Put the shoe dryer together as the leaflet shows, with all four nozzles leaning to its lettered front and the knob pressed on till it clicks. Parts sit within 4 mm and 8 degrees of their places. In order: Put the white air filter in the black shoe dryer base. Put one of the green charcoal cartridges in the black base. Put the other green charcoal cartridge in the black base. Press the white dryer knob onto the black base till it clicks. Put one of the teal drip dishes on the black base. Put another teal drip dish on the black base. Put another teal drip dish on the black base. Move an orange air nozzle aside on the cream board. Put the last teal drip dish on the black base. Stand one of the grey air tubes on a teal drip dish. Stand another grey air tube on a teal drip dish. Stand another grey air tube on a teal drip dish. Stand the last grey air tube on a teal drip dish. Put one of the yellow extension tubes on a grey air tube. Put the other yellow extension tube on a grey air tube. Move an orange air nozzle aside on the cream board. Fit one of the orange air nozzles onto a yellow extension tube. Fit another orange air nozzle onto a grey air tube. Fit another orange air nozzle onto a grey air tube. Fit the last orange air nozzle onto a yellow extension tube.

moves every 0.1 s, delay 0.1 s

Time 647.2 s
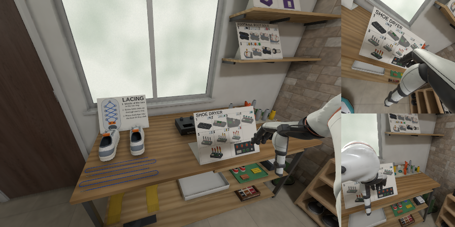C527 R601593344500600500507500600136t521485675i530648677m506649678r482650673l460647646e530537239

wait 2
Ri501500500m501500500r500485502l500497502
Ri503500500m502500500r501441491l502469509
Rm503500500r502417458l509424494
Ri502501500r503433425l510416454
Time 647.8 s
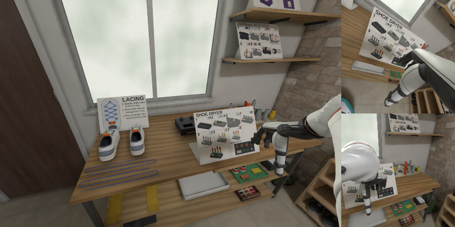C527 R601593344500600500507500600136t521485675i533648677m508649678r483585659l464605654e530537239

Rr502471437l506449436
Rl501488453
R500500500r501500493l500501482
Rr501500497l500502494
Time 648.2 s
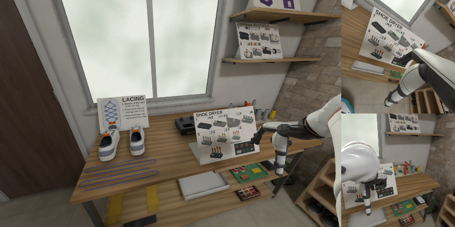C527 R601593344500600500507500600136t521484675i533648677m509649678r485556596l469554590e530537239

R500498500r500501498l501501496
R500495500l501500497e500495500
R500491500l501500498e500490500
R500486500e500485500
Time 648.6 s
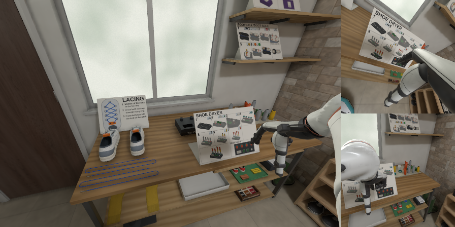C527 R601593344500600500507500600136t521484675i533648677m509649678r486557594l470555585e530537239

R500482500e500482500
R500477500e500479500
R500475499e500479500
R500474499e500479500
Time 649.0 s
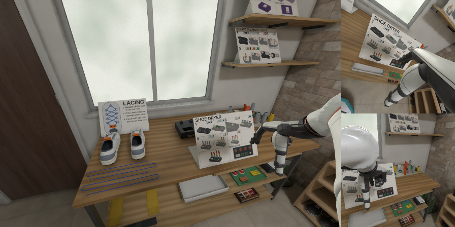C527 R601592344499600500507500600136t521484675i533648677m509649678r486557594l470556585e530537239

R500477500e500480500
R500479500e500480500
R500479500e500479500
R500479500e500479500
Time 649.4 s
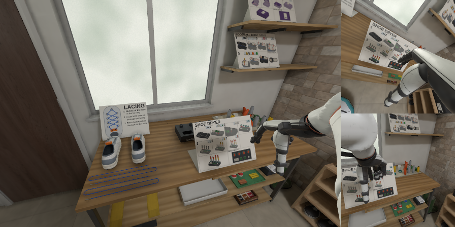C527 R601591344500600500507500600136t521484675i533648677m509649678r486557594l470556585e530537239

R500480500e500479500
R500480500e500479500
R500478500e500479500
R500479500e500479500
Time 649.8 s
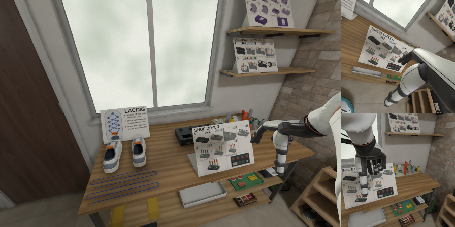C527 R601591344500600500507500600136t521484675i533648677m509649678r486557594l470556585e530538239

R500479500e500479500
R500480500e500479500
R500479500e500479500
R500478500e500479500
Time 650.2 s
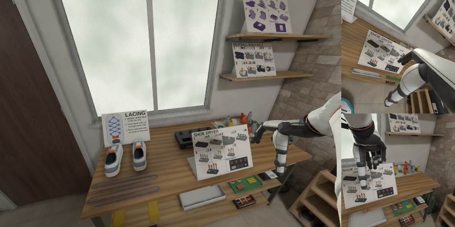C527 R601591344499600500507500600136t521484675i533648677m509649678r486557594l470556585e530537239

R500478500e500479500
R500479500e500479500
R500479500e500479500
R500480499e500479500
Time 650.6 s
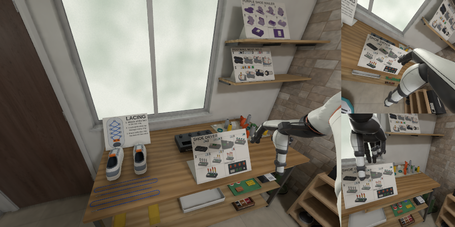C527 R601591344500600500507500600136t521484675i533648677m509649678r486557594l470556585e530537239

R500480499e500480500
R500479500e500480500
R500479500e500480500
R500481500e500480500
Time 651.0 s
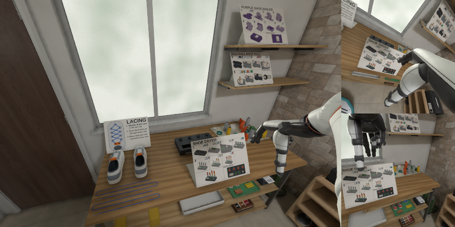C527 R601591344500600500507500600136t521484675i533648677m509649678r486557594l470556585e530537239

R500481500e500480500
R500484500e500480500
R500487500e500482500
R500492500e500489500
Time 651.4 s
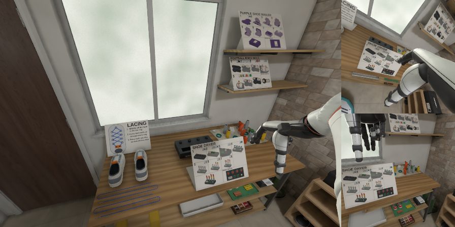C527 R601593344499600500507500600136t521484675i533648677m509649678r486557594l470556585e530537239

hold
R500499499
hold
hold
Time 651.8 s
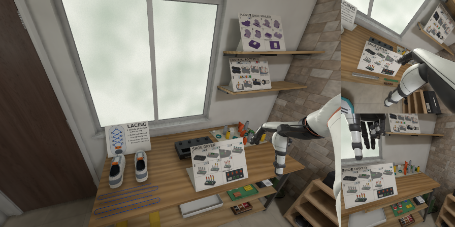C527 R601593344500600500507500600136t521484675i533648677m509649678r486557594l470556585e530537239

hold
B501498501
B503494502
B505488503
B508481505
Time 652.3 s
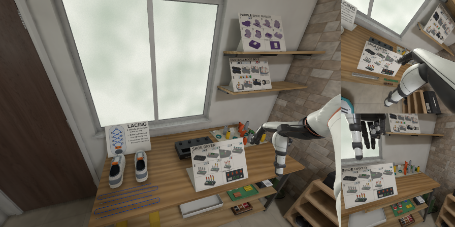C527 R601593344500600500507500600136t521484675i533648677m509649678r486557594l470556585e530537239

B511475508
B514469510
B516463511
B518459512
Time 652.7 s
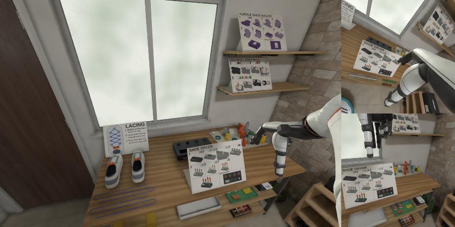C527 R601593344500600500507500600136t521484675i533648677m509649678r486557594l470556585e533537240

B520454514
B522450515
B524446517
B526442518
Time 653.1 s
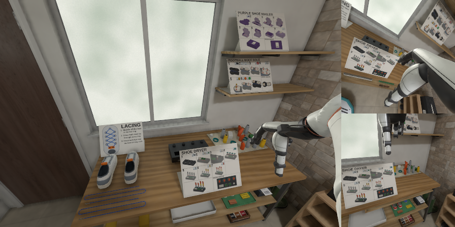C527 R601593344500600500507500600136t521484675i533648677m509649678r486557594l470556585e533537240

B528438519
B528437519
B529435520
B530434520
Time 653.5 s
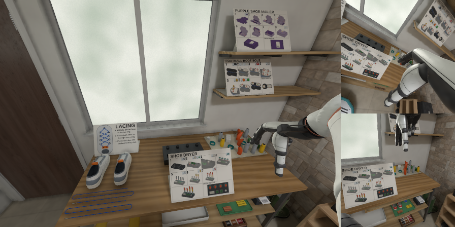C527 R601593344500600500507500600136t521484675i533648677m509649678r486557594l470556585e534537240

B530434520
B529434520
B530433521
B529435520
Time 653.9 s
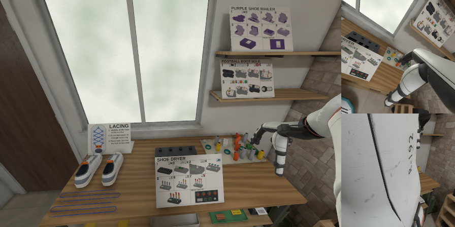C527 R601592344500600500507500600136t521484675i533648677m509649678r486557594l470556585e530537239

B529437519
B527439518
B526443517
B524446517
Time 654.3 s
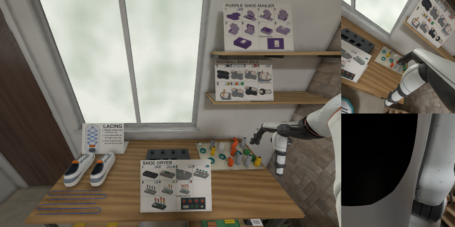C527 R601593344499600500507501600136t521484675i533648677m509649678r486557594l470556585e530537239

B522450516
B520454514
B518459512
B516465511
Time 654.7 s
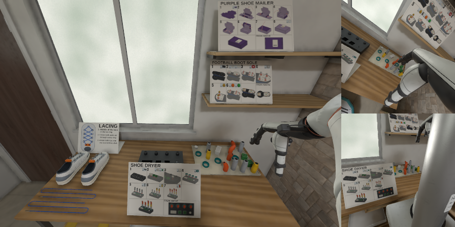C527 R601593344499600500507501600136t521484675i533648677m509649678r486557594l470556585e532537240

B513470509
B511475507
B508481506
B505487504
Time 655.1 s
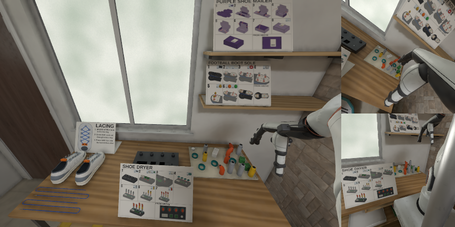C527 R601593344499600499507501600136t521484675i533648677m509649678r486557594l470556585e530537239

hold
hold
hold
hold
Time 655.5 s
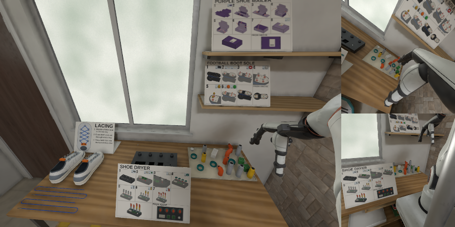C527 R601593344499600500507501600136t521484675i533648677m509649678r486557594l470556585e530537239

hold
R500495503t500504501i501496501m500496500
R500493508t500509502i501490501m500491500
R500501517t500512501i500489500m500488500
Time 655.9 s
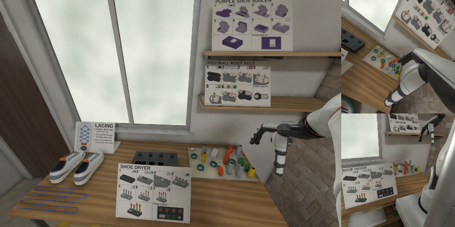C527 R601591345499600500507500600136t521487676i534643679m509647678r486557594l470556585e531536240

R500513525500501500500t500513500m500488500
R500525534500503500500t500510500i500493499m500488500
R500533541501504500500t500510500i500489500m500488500
R499538545501506500500t500505500i500490500m500495500
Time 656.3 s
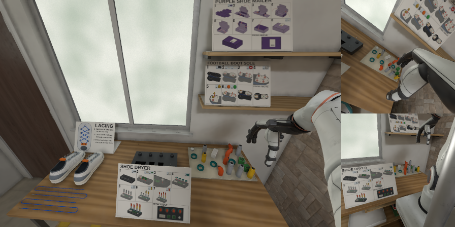C527 R601597355499600499509502600110t522501677i533633678m509632678r486557594l470556585e537535244

R499540548502507500500t500504500i500496500m500495500
R499540548502507499500t500503500i500498500
R499541548502508499500t500499500i501500500m500499500
R499541549502508499500t500505500i500496500m500498500r500500499l500500499
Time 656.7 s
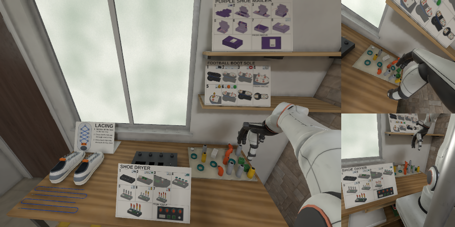C527 R600614375499600498518503598095t522508677i533624678m509624678r486557594l470556585e546534256

R499541549503507499500t500501500i500499500m500499500r500499500l501500500
R499540549503507499500t500504500i500498500m500497500r500500499l500500499
R499539547503508499500t499500500i500501500m501500500r500500501l500500501
R499540548502508499500
